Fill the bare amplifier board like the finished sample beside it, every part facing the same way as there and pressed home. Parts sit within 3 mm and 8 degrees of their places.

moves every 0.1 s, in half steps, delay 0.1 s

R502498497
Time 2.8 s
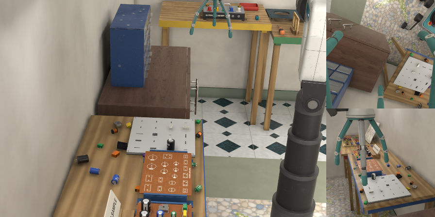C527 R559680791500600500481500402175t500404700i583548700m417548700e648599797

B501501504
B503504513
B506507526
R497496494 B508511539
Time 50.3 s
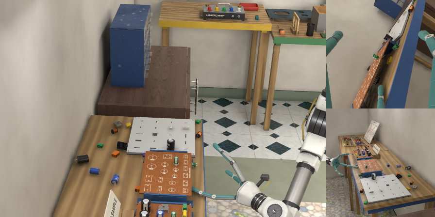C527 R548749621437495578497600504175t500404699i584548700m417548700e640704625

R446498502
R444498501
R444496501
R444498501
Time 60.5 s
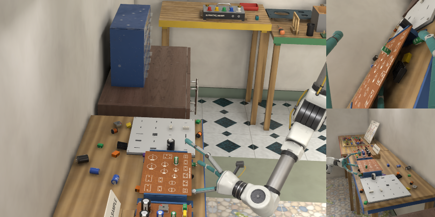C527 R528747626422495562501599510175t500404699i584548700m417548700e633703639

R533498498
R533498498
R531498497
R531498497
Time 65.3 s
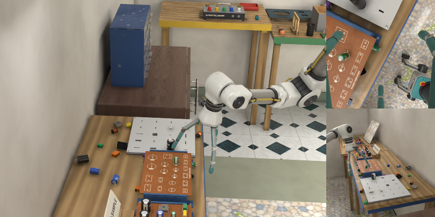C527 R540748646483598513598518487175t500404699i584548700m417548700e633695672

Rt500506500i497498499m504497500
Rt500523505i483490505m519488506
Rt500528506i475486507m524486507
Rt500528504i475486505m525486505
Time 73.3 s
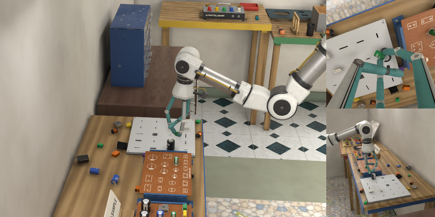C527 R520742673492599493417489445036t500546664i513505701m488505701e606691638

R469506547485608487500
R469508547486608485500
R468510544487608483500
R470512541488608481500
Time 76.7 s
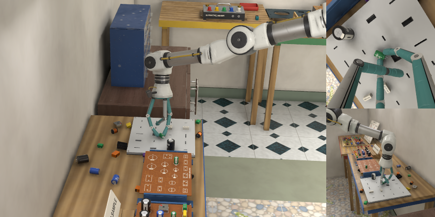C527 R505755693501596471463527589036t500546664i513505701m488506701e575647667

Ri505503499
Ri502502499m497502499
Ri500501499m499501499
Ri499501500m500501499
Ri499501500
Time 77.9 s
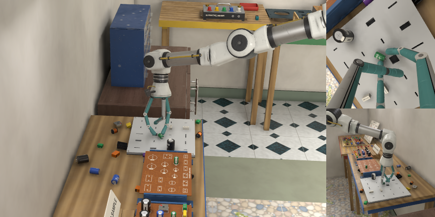C527 R503753692500596473461525589044t500546664i517510700m483509700e575651663

R527484492514506499500i500500499
R519474479524504502500
R517468461535504506500
R523466439548506509500
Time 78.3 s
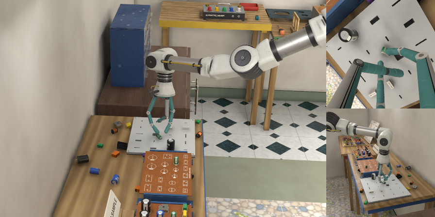C527 R507751691499598481464517592044t500546664i517510699m483509700e577661647

R529468420559510513500
R533474406567510515500
R534482400571510517500
R531488405568510518500e630574397
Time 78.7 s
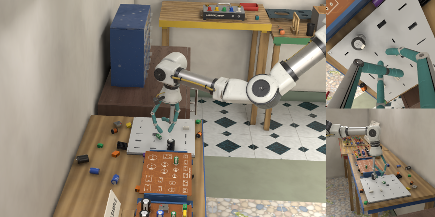C527 R511747681492599513468485594044t500546664i517510699m483509700e589676617

R526496418563508519500e624574448
R519504437552506518500e603566492
R512512454540504514500e576552516
R507512472529502510500e544534523
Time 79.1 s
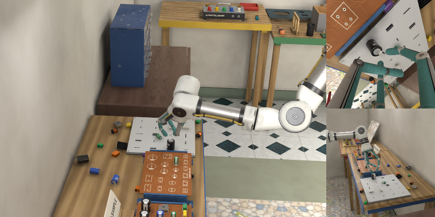C527 R515745669485586548476449583044t500546664i517510699m483509700e611688603

Re522518517
R503504495
hold
hold
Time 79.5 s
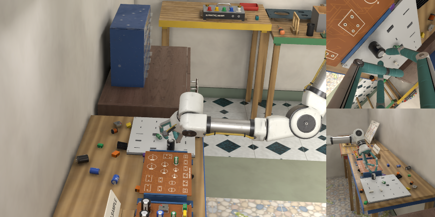C527 R515746667482579559479438576044t500546664i517510699m483509700e617692606

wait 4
R503498499
R503498499500502500500
hold
hold
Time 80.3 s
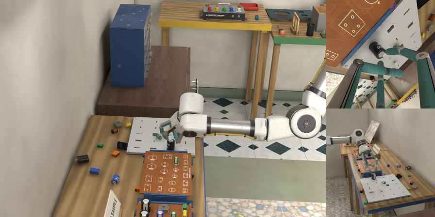C527 R515747667482579559479438576044t500546664i517510699m483509700e617692606

hold
Ri506504500m495503499
hold
Ri507504500m495503499
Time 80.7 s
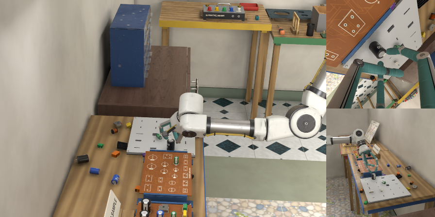C527 R515747667482579559480438576048t500546664i520512699m481511700e617692606

Rm495503500
hold
hold
hold
hold
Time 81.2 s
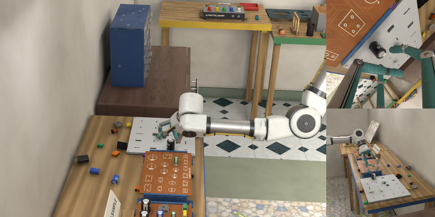C527 R515747667482579559480438576056t500546664i525515699m475514699e617692606

hold
R502508504494500499500e494504519
R501518507489502499500e489506531
R500524509489502499500e489506531
R502524505e493502521
R503518499e496500511
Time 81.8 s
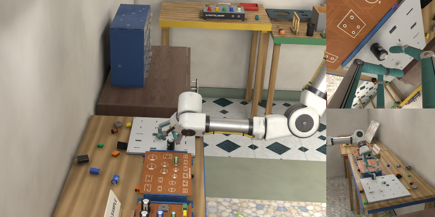C527 R515750668483581556480442579056t500546664i525515699m475514699e616693609

R504510498
hold
hold
hold
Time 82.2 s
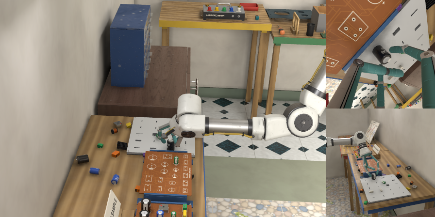C527 R515753668484582555480443580056t500546664i525515699m475514699e616693610

hold
Ri488493502m512493502
hold
Ri487492500m513493500
Ri483491497m517491497
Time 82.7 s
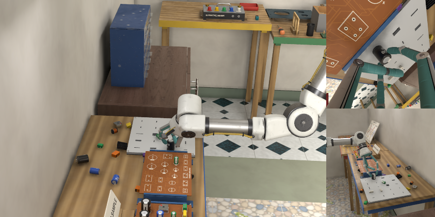C527 R515753668483582555480443580047t500546664i519511702m481510702e616693610

Ri482491496m518491496
Ri482492496
Ri482494496
Ri482495496
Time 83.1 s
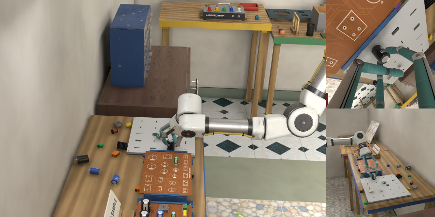C527 R515752668483582555480443579044t500546664i518508703m482508703e616693610

hold
hold
R503484495498496496500
R499466493496488491500
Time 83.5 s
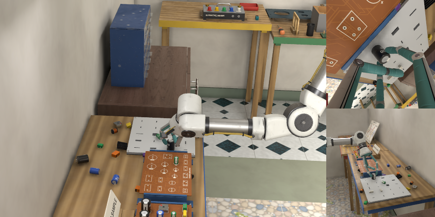C527 R515752668483582555480443579044t500546664i518508703m482508703e616693610

R496452486490470481500
R490440481485450471500
R486438472480432463500
R482444467477418459500
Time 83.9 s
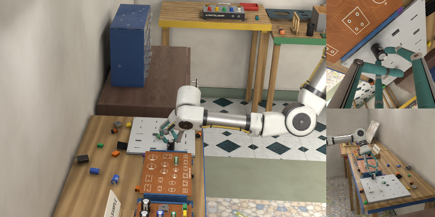C527 R515747667484586549463449578037t500546664i512506702m485505703e614692610

R480458470476412461500
R478464469474410465500
R485474478481434478500
hold
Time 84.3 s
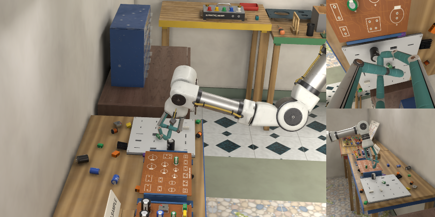C527 R511740660486595528421472554025t500546664i505503700m495502700e607689614

hold
hold
hold
Ri506503499m495504500
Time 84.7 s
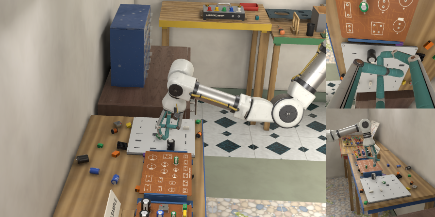C527 R510739658486597521412478542025t500546664i505503700m495502700e604688616

Ri511506499m489508499
Ri512506499m488508499
Ri514508500m486508500
Ri511506501m489506501
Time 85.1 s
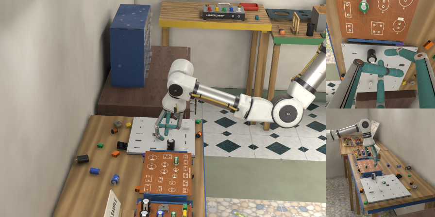C527 R510739658486597521412478542042t500546664i515509699m484509699e604688616

hold
Ri503502500
hold
hold
Rt500481517i520511501m481511501
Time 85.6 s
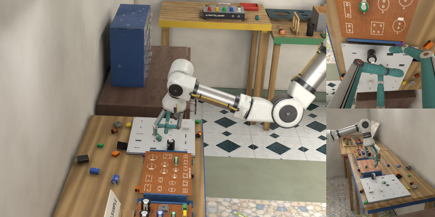C527 R510739658486597521412478542056t500546664i525515699m475514700e604688616

Ri524513502m476514502
Rt500480516i524513501m476514501
Rt500478514i524514499m476514499
Rt500477513i520512498m479512498
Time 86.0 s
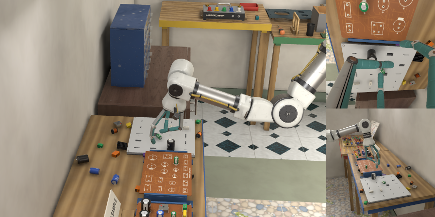C527 R510739658486597521412478542080t500524683i550528701m450529702e604688616

Rt500476511i516510498m484509498
Rt500475510
Rt500474508
Rt500473506
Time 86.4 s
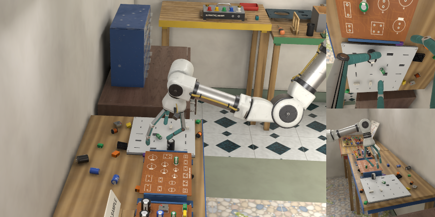C527 R510739658486597521412478542100t500490699i569540699m431540700e604688616

Rt500473504
Rt500472503
Rt500472501
Rt500472499
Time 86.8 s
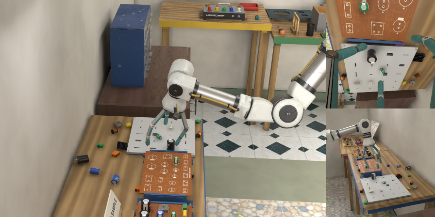C527 R510739658486597521412478542125t500453705i569540699m431540699e604688616

Rt500472497
Rt500475496
Rt500481497
Rt500486498
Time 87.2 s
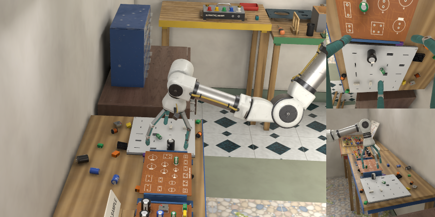C527 R510739658486597521412478542149t500418702i569540699m431540699e604688616

Rt500489498
Rt500493499
hold
hold
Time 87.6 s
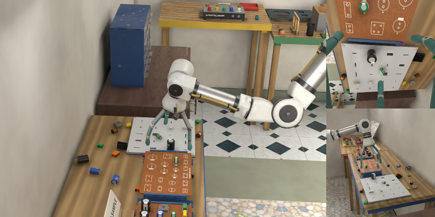C527 R510739658486597521412478542158t500404700i569540699m431540699e604688616

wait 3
R506482494503494499500
R511466488507484499500
R520460481516464500500
R526462474528446500500
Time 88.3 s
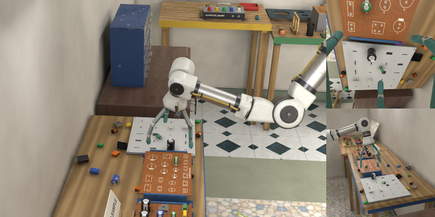C527 R511736657485596523410478537158t500404700i569540699m431540699e605688615

R535470467536430497500
R542476459544420495500
R546482455549416491500
R549488450554418487500
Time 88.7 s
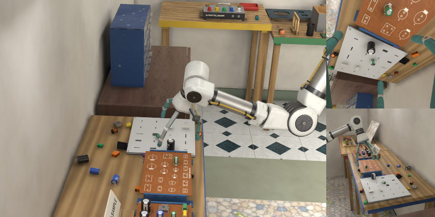C527 R515731653475590535403476492158t500404700i569540699m431540699e616695616

R551494446556420483500
R553498447559422481500
R553502447561424477500
R555506448563428474500
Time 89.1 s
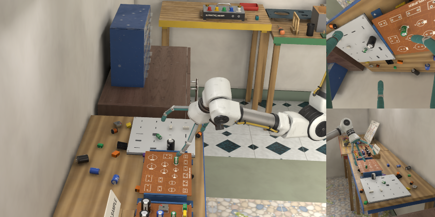C527 R523729645463579549418497443158t500404700i569540699m431540699e632702622

R554510445566432473500
R554514445568436469500
R554518445572440467500
R553522447573444465500
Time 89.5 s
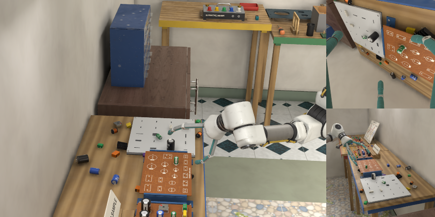C527 R531730637453564561449536422158t500404700i569540699m431540699e642705632

R552524449575448462500
R551528451576452460500
R549530454578456459500
R546534455579460458500
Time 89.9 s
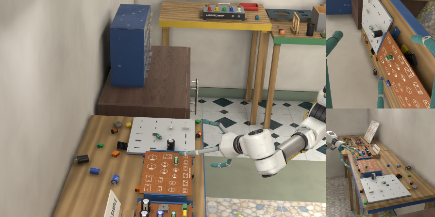C527 R539733629445546570485576437158t500404700i569540699m431540699e645705638

R543538457581464454500e503500486
R538542462581470454500e501500473
R530542467575476457500
R521538475565482463500e496500470
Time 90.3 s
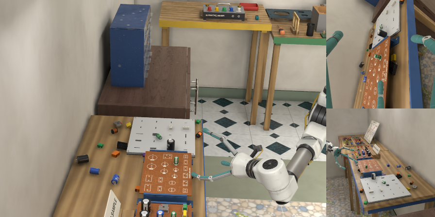C527 R546739623440527575518596480158t500404700i569540699m431540699e645705637

R511534485550488473500e500500468
R502530492534492480500e500500472
R500520496520496489500
hold
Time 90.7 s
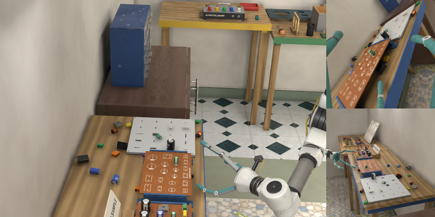C527 R547744620438514577533594510158t500404700i569540699m431540699e645705631

hold
hold
hold
R491500504497500501500
R481500510
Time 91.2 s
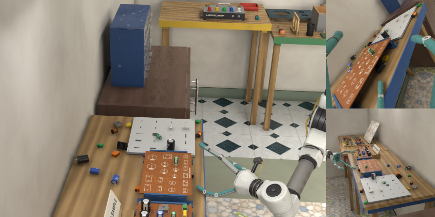C527 R547745620438514577535593512158t500404700i569540699m431540699e644705630

R468500516
R460498521
R456498525
R453496526
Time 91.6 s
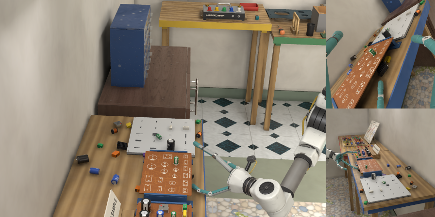C527 R541745623438514577535593511158t500404700i569540699m431540699e642705631

R454498524
R457498524
R460498521
R469498519
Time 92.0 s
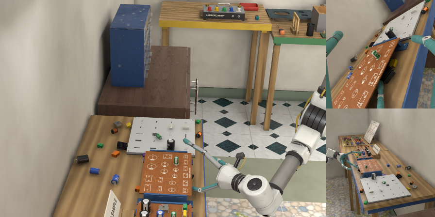C527 R533746628438514577535593511158t500404700i569540699m431540699e637704632

R474496513
R482496511
R490498506
hold
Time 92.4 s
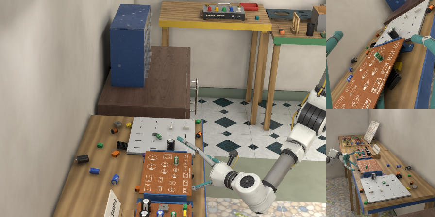C527 R528745630438514577535593511158t500404700i569540699m431540699e634703633

hold
hold
R503496502
R503496506
R504498514
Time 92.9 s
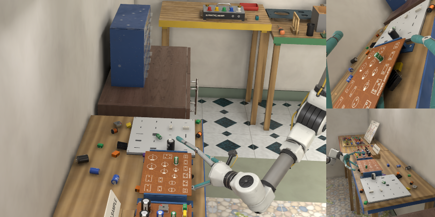C527 R528745631438514577535593511158t500404700i569540699m431540699e633703633

R505498516
R507498516
R512498511
R517498507
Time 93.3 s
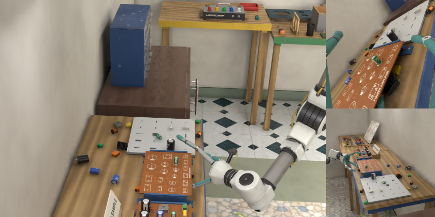C527 R529746634438514577535593511158t500404700i569540699m431540699e634703635

R523496504
R525496500
R525498496
R523498497
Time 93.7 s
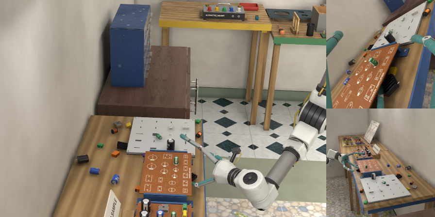C527 R532745634437514577535593511158t500404700i569540699m431540699e637704637

R518498496
R514496499
R511498497
R506498494
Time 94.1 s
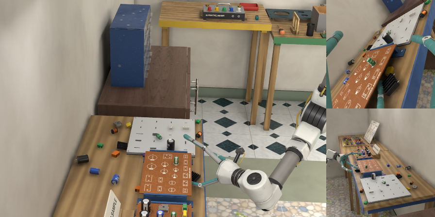C527 R535745634437514577535593511158t500404700i569540699m431540699e639704638

R504498489
R507498483
R514498476
R520496468
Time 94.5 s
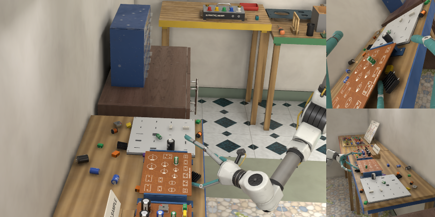C527 R536746632438514577535593511158t500404700i569540699m431540699e639704637

R525496464
R527496465
R523498467
R520498472
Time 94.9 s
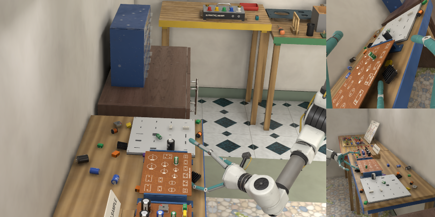C527 R539745627437514577535593511158t500404700i569540699m431540699e641705634

R515498478
R511498485
hold
hold
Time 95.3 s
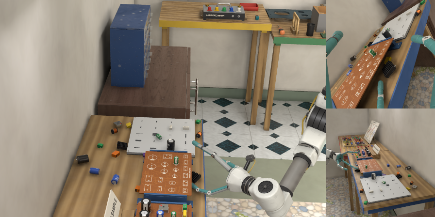C527 R541745623438514577535593511158t500404700i569540699m431540699e642705631

hold
R506480497496500495500
R512462495489500491500
R513438494478500483500
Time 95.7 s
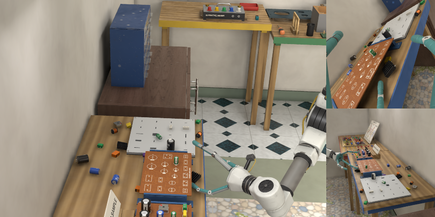C527 R542744623438516577536593510158t500404700i569540699m431540699e642705632

R509426496470500476500
R503414499462500469500
R498414503456500464500
R494420506453500462500
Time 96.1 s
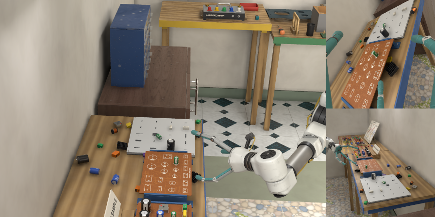C527 R543734622442539571550586493158t500404700i569540699m431540699e647706635

R492430507451500461500e498498446
R492446507451500461500e496496413
R491458508452500459500e483490405
R492472509456500464500e464486425
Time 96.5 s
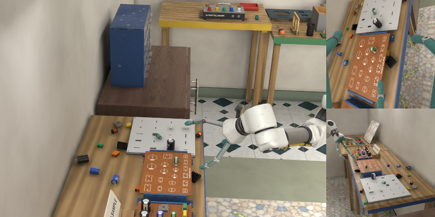C527 R542725623455571555568566470158t500404700i569540699m431540699e647705628

R491480508460500468500
R494490506468500475500
R496492502475500479500
hold
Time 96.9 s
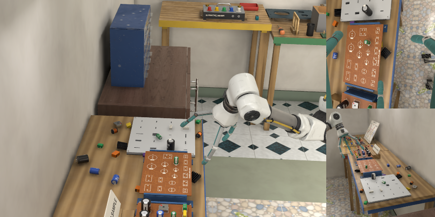C527 R542724623470588536579544457158t500404700i569540699m431540699e641703617

hold
R503498499498500499500
hold
hold
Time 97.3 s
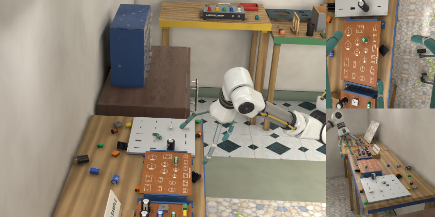C527 R542723623474591532580539455158t500404700i569540699m431540699e638702615

hold
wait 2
R498494495499500502500
R485484487496498507500e488498509
R464470470492496514500e474498522
